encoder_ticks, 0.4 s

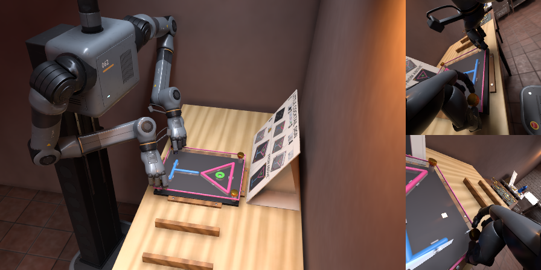R joints -25 8 -60 110 -52 -95 100, 283 -56 39, 1 1 -100, 64 -76 -1, 16, tips 16 24 107, 26 70 110, 6 44 69, -13 40 62. L joints -11 79 -65 134 -18 -26 53, 246 159 37, -1 0 -100, -68 74 0, 18, tips 16 -22 107, 26 -68 109, 6 -44 69, -13 -41 61. Torso joints 815. Base. Camera 798 -937 1006, -29 75 -59, 93 37 1
1759,2134,1368,3295,1451,964,3181,16,16,24,107,26,70,110,6,44,69,-13,40,62,1918,2949,1308,3572,1838,1756,2652,18,16,-22,107,26,-68,109,6,-44,69,-13,-41,61,815,0,0,2048

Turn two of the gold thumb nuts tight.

1823,2412,1324,3453,1613,1229,2885,17,17,23,107,26,70,109,6,44,74,-13,40,66,1682,2685,1430,3559,1620,1417,2941,17,16,-24,107,26,-69,109,6,-44,69,-13,-41,61,814,0,0,2048
